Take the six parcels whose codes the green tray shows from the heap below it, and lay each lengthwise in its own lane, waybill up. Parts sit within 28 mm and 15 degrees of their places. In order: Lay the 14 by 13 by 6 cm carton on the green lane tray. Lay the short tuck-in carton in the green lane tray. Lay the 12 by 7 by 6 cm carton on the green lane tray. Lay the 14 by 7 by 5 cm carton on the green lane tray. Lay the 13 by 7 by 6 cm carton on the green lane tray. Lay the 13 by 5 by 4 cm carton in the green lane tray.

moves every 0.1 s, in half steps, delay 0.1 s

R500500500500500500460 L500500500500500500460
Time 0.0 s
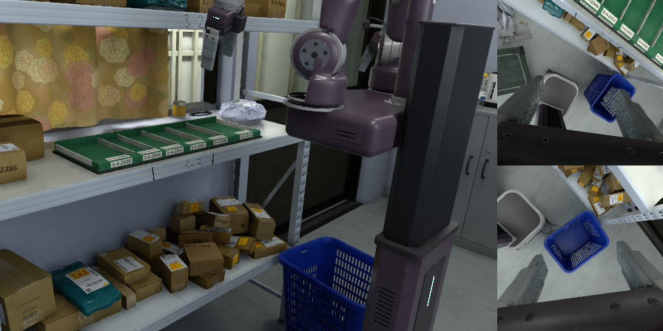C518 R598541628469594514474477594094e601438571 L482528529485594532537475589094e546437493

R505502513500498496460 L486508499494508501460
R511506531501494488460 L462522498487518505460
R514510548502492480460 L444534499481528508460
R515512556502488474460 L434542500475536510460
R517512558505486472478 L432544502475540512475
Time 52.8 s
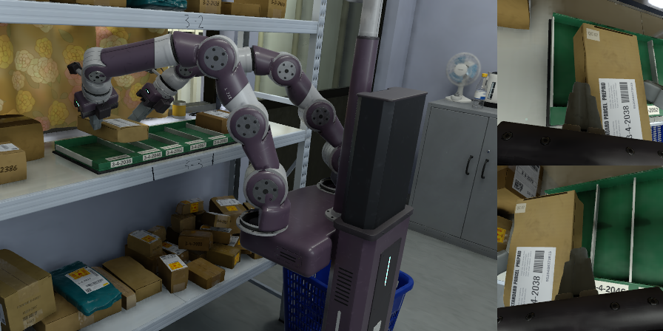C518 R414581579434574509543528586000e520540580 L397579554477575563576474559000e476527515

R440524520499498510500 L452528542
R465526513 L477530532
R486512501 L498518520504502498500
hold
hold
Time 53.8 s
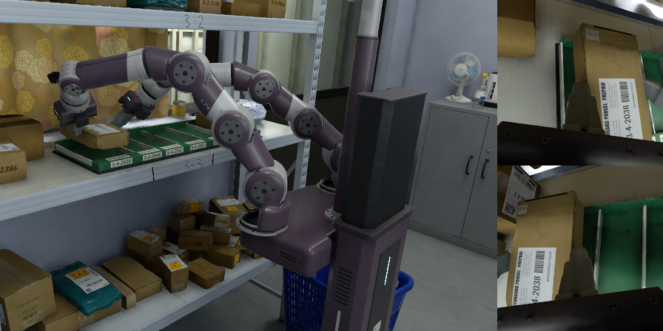C518 R403589585432573510544529585000e512549582 L386587560479573565578473556000e465534517

R495522487494500501500 L503526508498504496500
R499520490 L507524509500504496500
R499518490 L509522509
R499516490 L509522507
R499514490 L509518507
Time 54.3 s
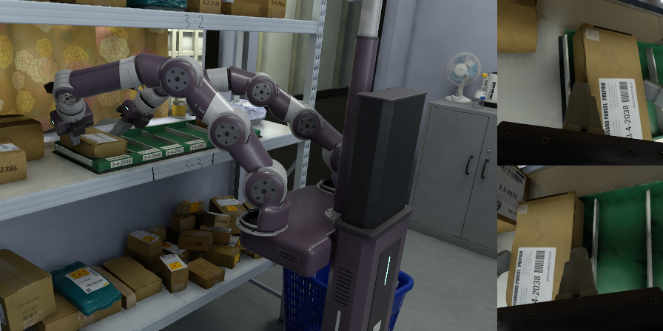C518 R402596584433574509545531584000e511550582 L385594560481575564579472555000e463536517

L509510507
R499500492 L509504509
hold
hold
R501498494 L506498505
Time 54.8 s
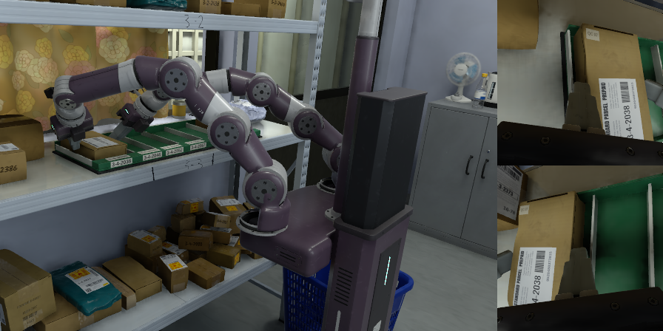C518 R402597584433574509545531584000e511550582 L385596560481575564578472556000e463537517

R504498498 L502498500
R508496503 L498496496
R513492507 L497492492
R519470508500500500500 L497478486
R529448509 L502466484
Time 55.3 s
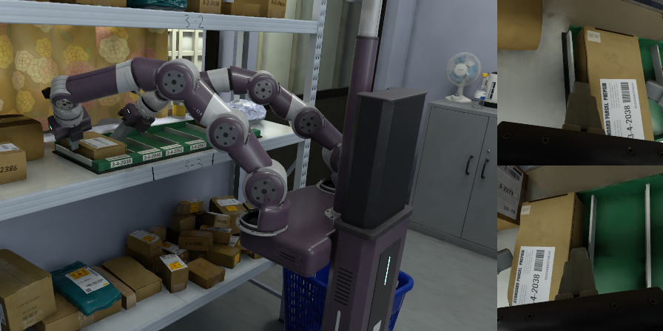C518 R404596585432573508544532584000e514547583 L384595558483575564579471554000e461538516

R556442519500506498500 L510460483500502502500
R583450536500514496500 L520462480
R605470554501520494500 L533464473498504504500
R616492565501524492500 L543472466497508506500
R620508570501528490500 L554486465497510508500
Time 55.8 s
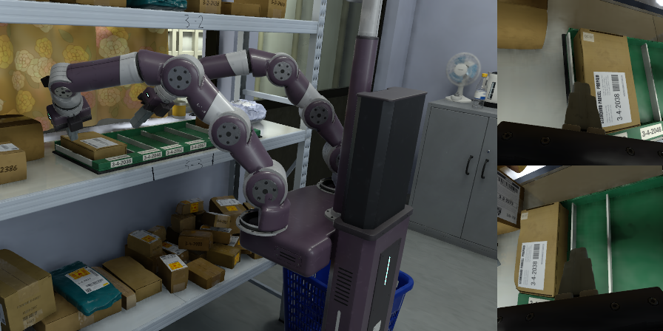C518 R423585594435574515554530579000e532530585 L388586552482575564581474553000e468532513

R618510572501528490500 L562500466495510508500
R620510572501528490500 L569510468495510508500
R620510572501526490500 L573518471495510508500
R622508572501526490500 L575524471495508508500
R620506572499526490500 L573528473495508508500
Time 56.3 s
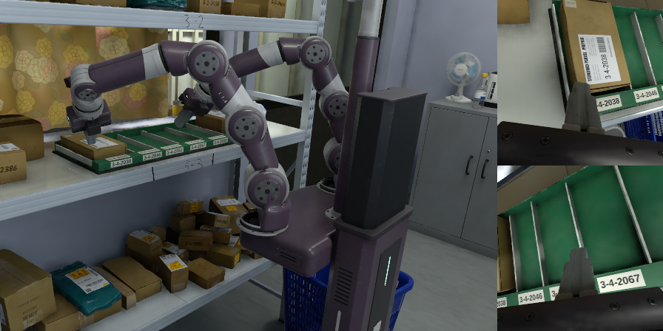C518 R453587612445578530572526564000e553520588 L405588544482575564587482546000e483524510

R620508572499528490500 L571532473493508507500
R620510572501528490500 L569534474493506509500
R620510572501528490500 L567536476493506509500
R620512570501530490500 L564536478493508509500
R620514572501530490500 L556532481491506507500
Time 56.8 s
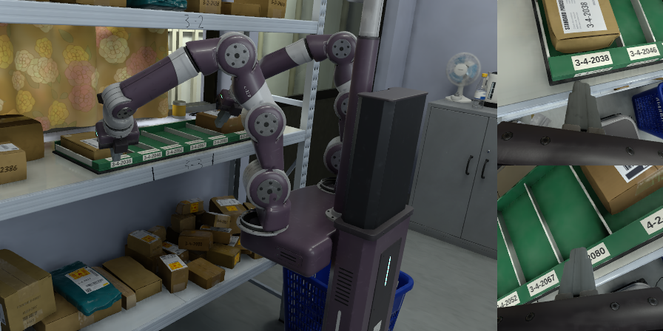C518 R484590631459582541587521545000e571517587 L422597537478576562590492542000e496520510

R618514572499530490500 L546528484491506505500
R618516570499532490500 L537522489493506505500
R618518570501534490500e521494486 L529518491495504506500
R618518570501534490500e511492489 L518510496e506496501
R620520570501532488500 Le508502501
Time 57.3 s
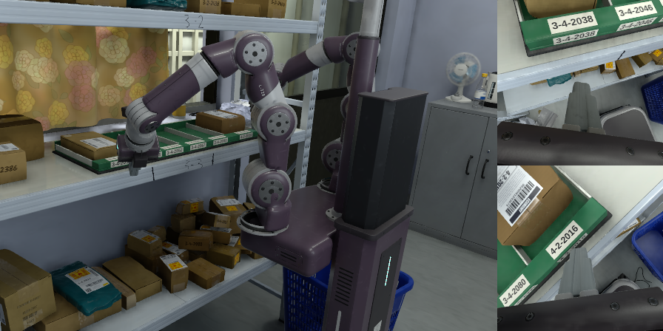C518 R515594649477585548597515519000e579516583 L433603534476577559592499538000e502518510

R620520570501532488500 L502502500498500500500
R618518570501532488500
R620516570501532488500
R618516568501532488500
R616516565501532488500
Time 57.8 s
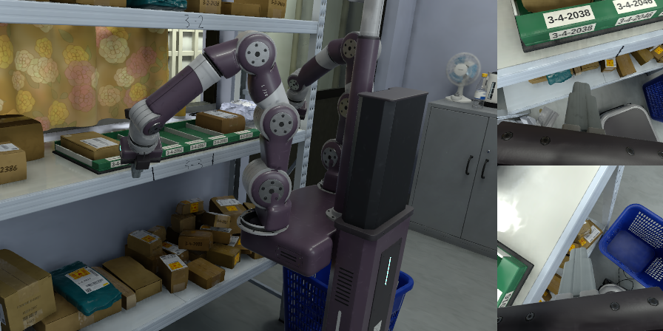C518 R546599667498586551599507491000e577517585 L433604534476578558592500538000e502519510

R609514561503528490500
R588510549503522490500
R563506534503516492500
R533502517503510494500 L500498500
R513498507
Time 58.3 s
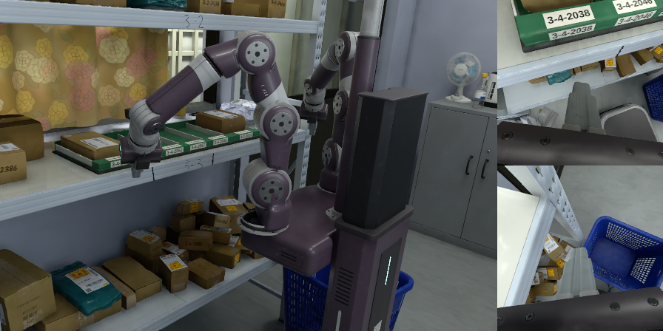C518 R569603679514585550596501472000e575517592 L433604534476578558592500538000e502519510

hold
hold
R500500500
R500504500 L500502500
R500510500e500512500 L500510500e500512500
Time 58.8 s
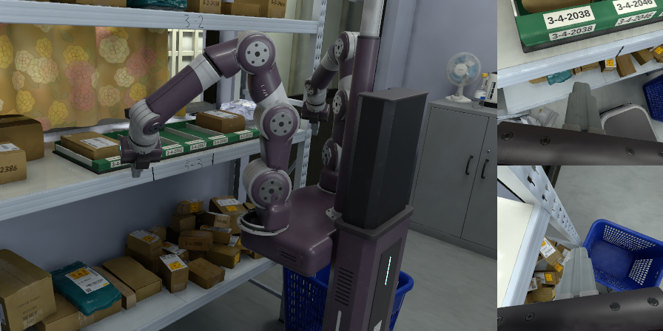C518 R569603680515585551596500471000e575517593 L433604534476578558592500538000e502519510

R502518498e500522498 L502520500e500522500
R502526498e500530498 L502526498e502530500
R500532500e500534500 L500532498e500534500
R500542500e500540502 L500540500e498540500
R500548500e500542504 L500548500e496542500
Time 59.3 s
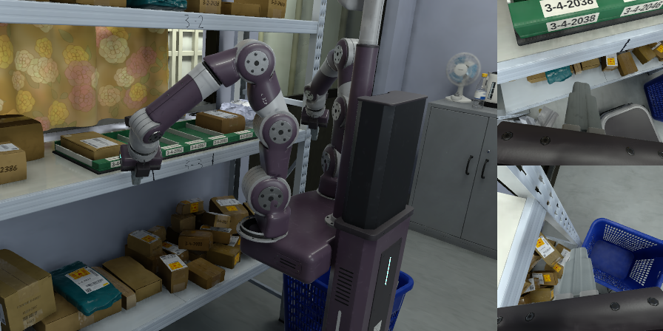C518 R569610680515585551596500471000e575525593 L433611534476578558592500538000e502527510

R500550500e499542506 L502550500e494544499
R500544500e500542502 L502544500e498542500
R502542500e500542500 L500542500e500542500
R502540498e500542500 L500540500e500542500
R500542498e500542500 L500542500e500542500
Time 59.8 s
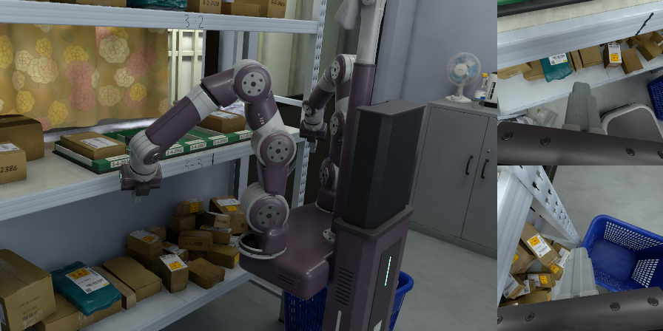C518 R569622680515585551596500471000e575537593 L433623534476578558592500538000e501539510

R500538500e500542498 L500538500e502542500
R500540500e500544500 L500540498e500542500
R502542500e500542500 L500542498e500542500
R500542500e500542500 L502542500e500542500
R500540500e500542500 L502538500e502542500
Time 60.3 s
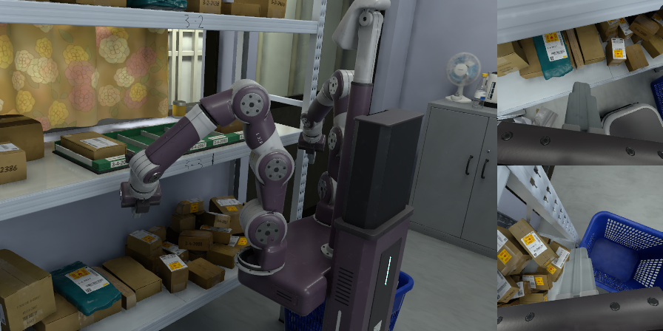C518 R569634680515585551596500471000e575548593 L433635534476578558592500538000e501550510

R500540500e500542500 L500540500e500542500
R502542498e500542500 L500542500e498544500
R500540500e500542498 L500540500e500542500
R500542500e500544500 L500540500e500542500
R500540500e500542500 L500540500e500544500
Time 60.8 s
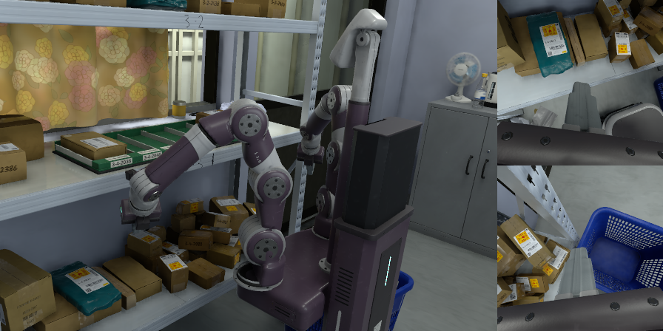C518 R569645680515585551596500471000e574559593 L433646534476578558592500538000e501561510

R502542498e500542500 L502544500e500544500
R502540500e500542500 L502540498e500542500
R500542500e500542500 L500540498e500542500
R500540500e500542500 L500540500e500542500
R500540500e500542500 L500540500e500542500
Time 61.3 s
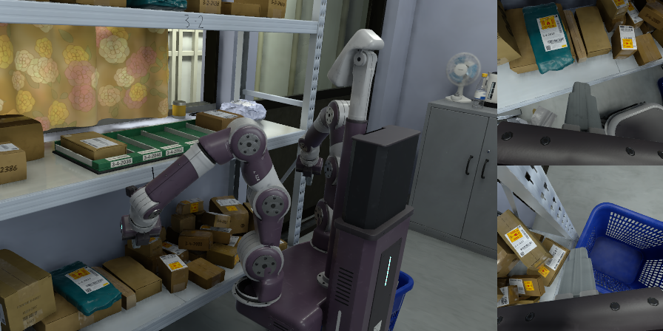C518 R569656680515585551596500471000e575570593 L433657534476578558592500538000e501572510

R500540500e500542500 L500540500e500542500
R500544498e500542500 L500544500e498544500
R500540498e500542500 L502540500e500542500
R502540500e500542500 L502540500e500540500
R502538500e500542500 L500538500e500540500
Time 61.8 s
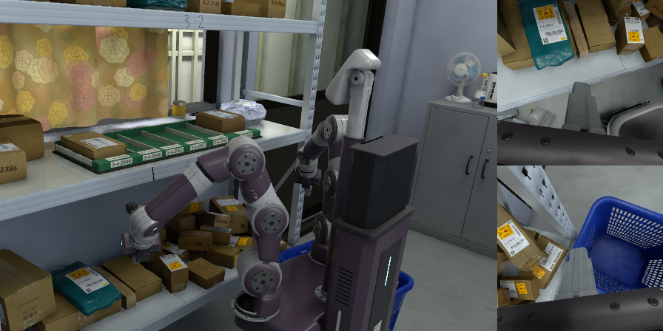C518 R569667680515585551596500471000e575582593 L433668534476578558592500538000e501583510

R500540500e500542500 L500540500e500542500
R500540500e500542500 L500540498e500542500
R500540500e500542500 L500540498e500542500
R500536500e500540496 L500536500e502542500
R500528500e503540494 L502528500e508540501
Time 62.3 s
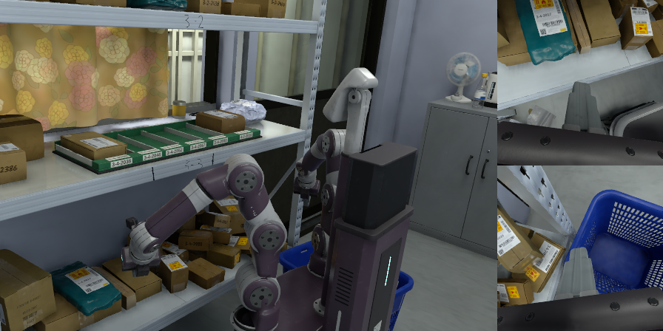C518 R569678680515585551596500471000e575593593 L433679534476578558592500538000e502594510

R500520500e501530494 L502520500e506530501
R500512500e500516498 L500512500e502516500
hold
R502502498
hold
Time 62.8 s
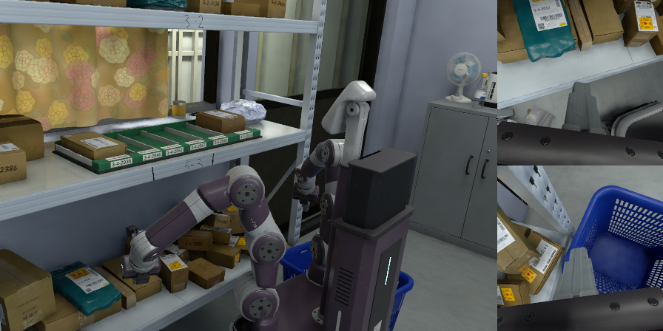C518 R569682680515585551596500471000e575597592 L433683534476578558592500538000e502599510

hold
R498502502500500500540 L500500504500500500540
R484512504498494500540 L497496528498498498540
R463522509498488498540 L492494560496496496540
R438526514502482496540 L485498595498490496540
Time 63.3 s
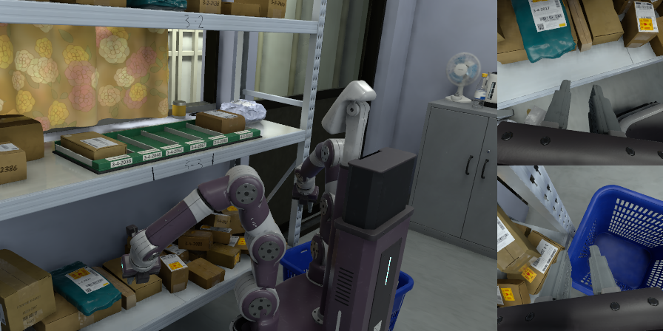C518 R567683680514585550596499474052e574597595 L433683538476579557592499539052e503598512

R418524516506476499540 L480506621502482496540
R404516513508470503514 L479518637506480501514
R392508514512468505500 L480526647509482507500
R388500513511470507500 L484528649509484511500
R386496513511470511500 L488530652507484511500
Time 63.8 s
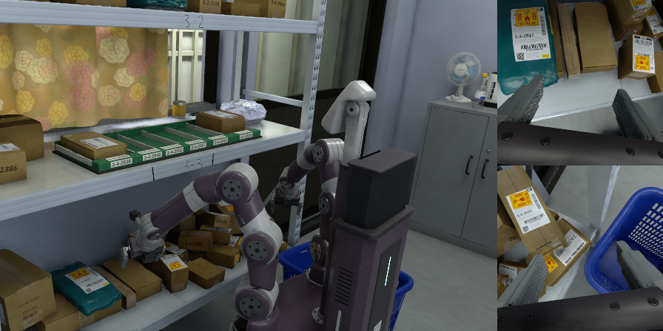C518 R543688684502581558600500497094e567600601 L427688571468578554585498552094e496601522

R388492513513472513500 L490522652507484513500
R388486513513472513500 L494514650509484515500
R386480511513474515500 L494502646513480515500
R388474511510474517500 L495494638515478513500
R391472510510476519500 L494488628517476512500
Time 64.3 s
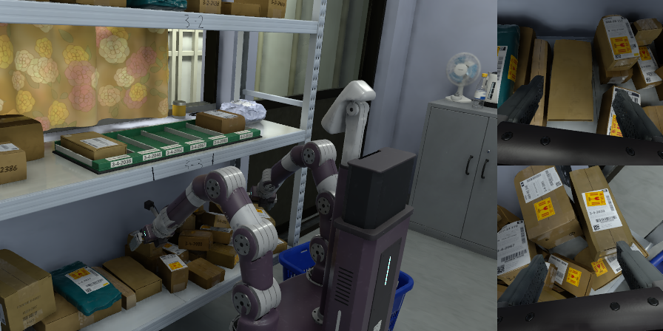C518 R513686688479574564597509521094e560603606 L424693610451570552575504566094e490612542

R393470510510476519500 L492486622519472512500
R399476506508478517500 L489488611521470510500
R409484507507482513500 L490492600521472508500
R437502506501488508500 L487508569516480506500
R470518503498492504500 L488522539508490503500
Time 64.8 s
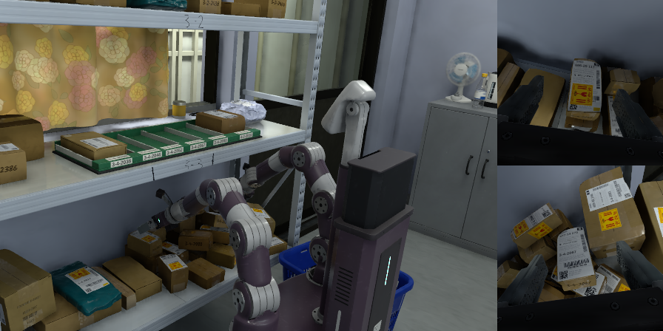C518 R487681690459566563590519539094e552607611 L422692640434558547557499582094e490626560

R488514501 L492516517504496502500
hold
L498498498
hold
hold
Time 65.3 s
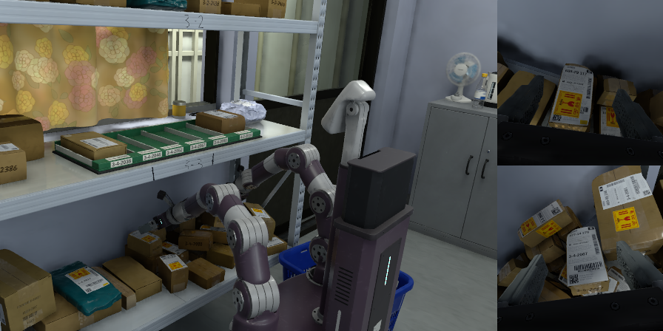C518 R485684691457566561589520541094e551609612 L420695643431557546554498584094e489630563

hold
R496522500496498500500 L492522503495502491500
R490548499490496499500 L485546509490504483500
R486564501488496497500 L481560512488506483500
R488558501488496497500 L481552510491506489500
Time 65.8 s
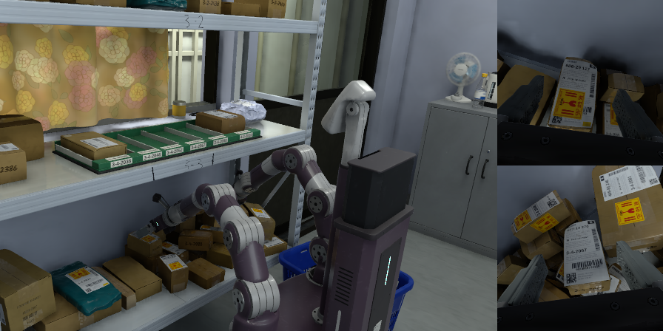C518 R483693691456570557588522541094e547611616 L417703645438565544556498583094e484632567

R488544501488496497500 L487542507495504493500
R492532499490498495500 L491528505
R494526499492498495500 L491522505
R494522499494498497500 L491518505
R494520501496498500460 L494518503502500500460
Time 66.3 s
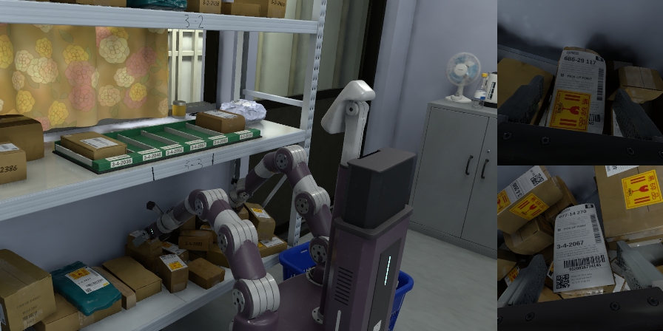C518 R481703691458575550588522541094e542614623 L414712647441568543557498582094e481638571

R496512500498498500460 L496512502502500500460
R498506498498500500460 L498506500500500500460
L500506500500500500490
L500506500500500500490
R500498500500500500460 L500506500500500500490
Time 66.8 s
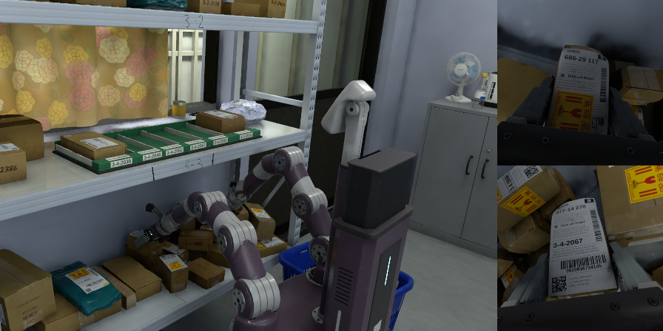C518 R480705691458576549588522541076e540615624 L414713647440568543557498582070e480640571

R500498500500498500490
R500498498500498500490
R500498498500500500490
hold
hold
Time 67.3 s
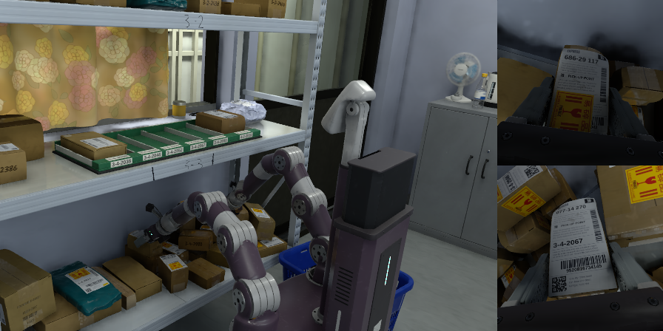C518 R480705691457576549588522541076e540615624 L414713647440568543557498582070e480640571

R504478496500504500500 L502480496504500504500
R509454491500510500500 L507452489509498511500
R509434471502512500500 L511422465515494511500
R507432450502512498500 L516420435517490508500
R501440424500510496500 L517434403515486495500
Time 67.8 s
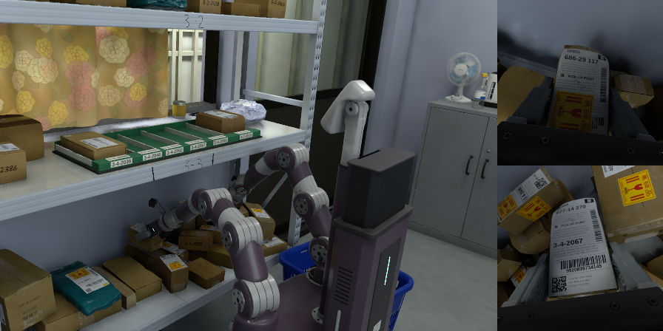C518 R481694686462576553591522535076e544608616 L416701640435559547554494584070e486632562

R499452403499508494500 L517452381510482483500
R508458394499508492500 L519462369506476476500
R522460398499510492500 L519466365504474476500
R546464420501516494500 L521470361500472480500
R571470449503524494500 L521470359498468482500
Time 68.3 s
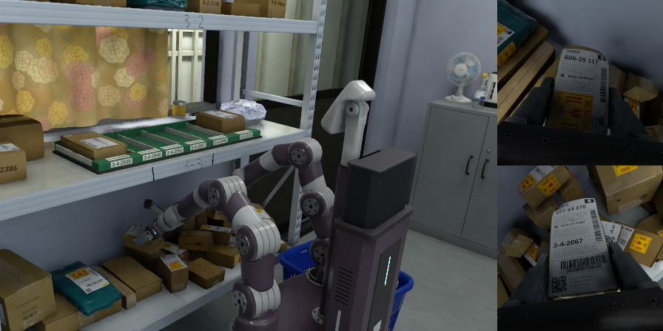C518 R486682661472578556595516525076e553600599 L421690607437567538534480592070e494613540

R594476483501528494500 L519470361494466483500
R608478506499530492500 L519468359492466483500
R616484525497532490500 L517466361491466485500
R620486531497530490500 L511464362491468489500
R622486532497528492500e525498492 L505460364489470491500e539464451
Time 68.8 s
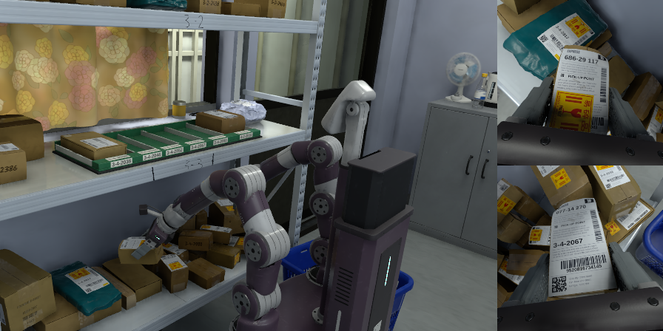C518 R513677663492580560599510499076e567596592 L425682571437576516504482598070e505601522

R624484528497528492500e540494482 L501454361489470491500e538468457
R624482522497528490500 L493452365491472493500e540480464
R625482514497528488500 L487452366490474495500e539492470
R626478506497528488500 L483452366490476497500
R624476506499528488500 L479452365490476499500
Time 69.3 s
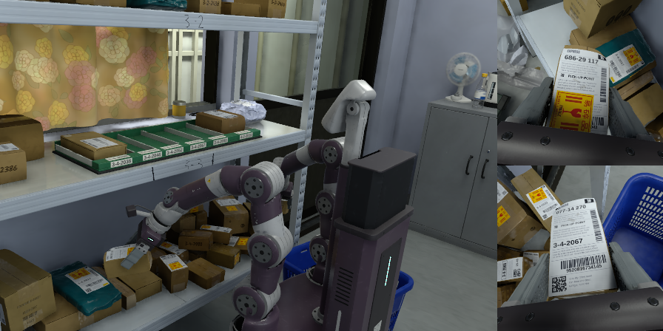C518 R546673668513582556597502475076e576595586 L422670536440580497481490598070e515596513

R621474516501530490500 L473456365488474501500
R616472531503532492500 L467462364487472505500
R602472548505532494500 L465470366485472507500
R585474560507532495500 L464476372485472509500
R563480558508526497500 L470484397487476507500
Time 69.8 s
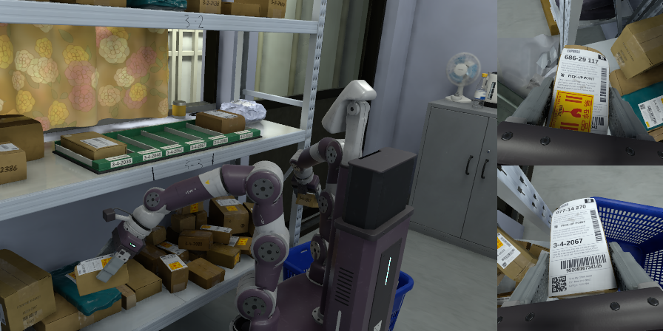C518 R574666677531580551586498450076e576595586 L413661502440576475459498591070e513596513

R542486546508516499500 L479490428491482505500
R522492526506508499500 L490492461494490503500
L497496486
hold
R500498500500500500500
